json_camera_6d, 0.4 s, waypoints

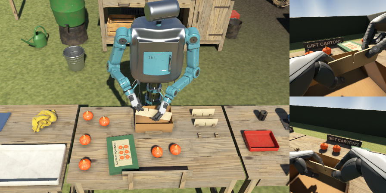R -16 88 1835, 55 59 59, 4 69 -72, 0, tips 15 39 124, 17 52 125, 6 45 64. L 63 144 1875, -63 62 48, -4 -64 77, 17, tips 15 -32 124, 21 -63 125, 4 -64 125. Base. Camera 1468, 2 -72 -69
{"right": {"position": [-0.016, 0.088, 1.835], "rotation": [0.832, -0.422, -0.360, 0.036, 0.689, -0.724], "gripper": 0.000, "thumb": [0.015, 0.039, 0.124], "index": [0.017, 0.052, 0.125], "middle": [0.006, 0.045, 0.064]}, "left": {"position": [0.063, 0.144, 1.875], "rotation": [-0.778, -0.462, -0.426, -0.042, -0.638, 0.769], "gripper": 0.017, "thumb": [0.015, -0.032, 0.124], "index": [0.021, -0.063, 0.125], "middle": [0.004, -0.064, 0.125]}, "base": [0.000, 0.000, 0.000]}

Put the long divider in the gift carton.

{"right": {"position": [-0.017, 0.088, 1.835], "rotation": [0.831, -0.428, -0.356, 0.044, 0.688, -0.724], "gripper": 0.000, "thumb": [0.017, 0.055, 0.119], "index": [0.019, 0.038, 0.119], "middle": [0.006, 0.045, 0.063]}, "left": {"position": [0.065, 0.134, 1.869], "rotation": [-0.776, -0.467, -0.424, -0.039, -0.635, 0.771], "gripper": 0.017, "thumb": [0.015, -0.031, 0.124], "index": [0.021, -0.062, 0.125], "middle": [0.004, -0.063, 0.125]}, "base": [0.000, -0.001, 0.000]}
